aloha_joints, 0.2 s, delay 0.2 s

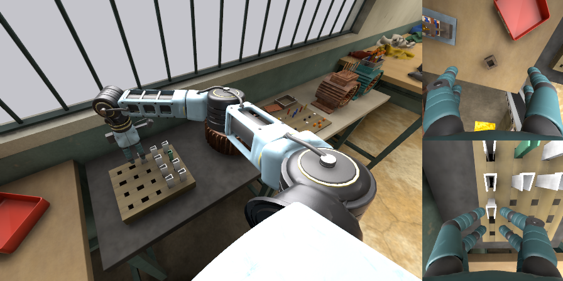R joints 77 31 -79 72 -102 90 56, 569 -183 97, 0 0 -100, -96 29 0, 23, tips 18 -20 131, 19 20 131, -19 19 131, -19 -19 131. L joints 120 52 -108 86 -72 97 -57, 511 295 287, 0 0 -100, 0 -100 0, 112, tips 19 66 131, 19 -66 131, -19 -66 131, -19 66 131. Torso joints 646. Base. Head -49 46. Camera 107 -60 586, 45 -52 -72, -75 -66 0
[2.090, 0.903, -1.877, 1.503, -1.264, 1.700, -1.000, 1.00, 0.019, 0.066, 0.131, 0.019, -0.066, 0.131, -0.019, -0.066, 0.131, -0.019, 0.066, 0.131, 1.340, 0.547, -1.376, 1.252, -1.779, 1.572, 0.977, 0.21, 0.018, -0.020, 0.131, 0.019, 0.020, 0.131, -0.019, 0.019, 0.131, -0.019, -0.019, 0.131, 0.646, 0.000, 0.000, 0.000, -0.853, 0.808]

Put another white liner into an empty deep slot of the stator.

[2.090, 0.903, -1.877, 1.503, -1.265, 1.700, -1.000, 1.00, 0.019, 0.066, 0.131, 0.019, -0.066, 0.131, -0.019, -0.066, 0.131, -0.019, 0.066, 0.131, 1.340, 0.547, -1.376, 1.252, -1.779, 1.572, 0.977, 0.10, 0.018, -0.014, 0.131, 0.019, 0.013, 0.131, -0.019, 0.012, 0.131, -0.019, -0.013, 0.131, 0.646, 0.000, 0.000, 0.000, -0.851, 0.807]
